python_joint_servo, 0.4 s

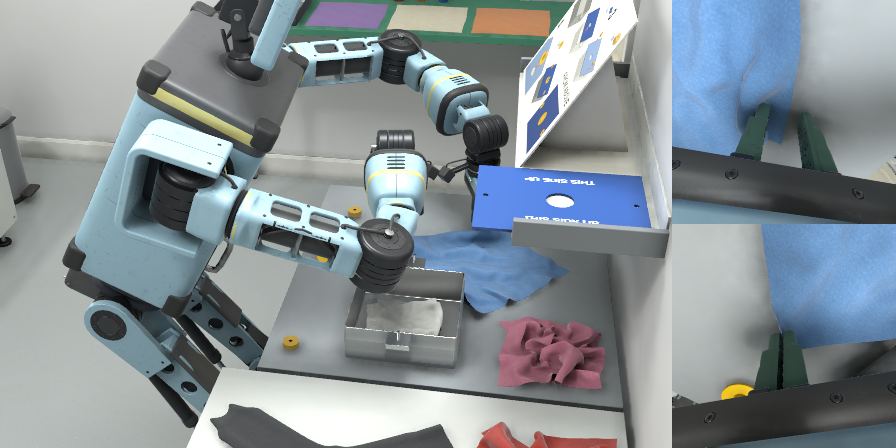R joints 100 5 -82 102 -108 100 45, 390 56 47, 1 0 -100, 76 -64 1, 2. L joints 117 32 -101 87 90 -77 -111, 558 171 25, -1 -1 -100, -23 97 -1, 30. Torso joints 385. Base. Camera 498 -1455 1041, -13 84 -53, 99 13 -2
right.servo_j([1.744, 0.081, -1.437, 1.785, -1.878, 1.741, 0.786])
right.gripper.move(0.002)
left.servo_j([2.036, 0.559, -1.768, 1.523, 1.563, -1.351, -1.938])
left.gripper.move(0.030)
torso.move(0.385)
base.move(0.000, 0.000, 0.000)

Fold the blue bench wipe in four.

right.gripper.move(0.006)
left.servo_j([2.024, 0.560, -1.772, 1.524, 1.553, -1.340, -1.936])
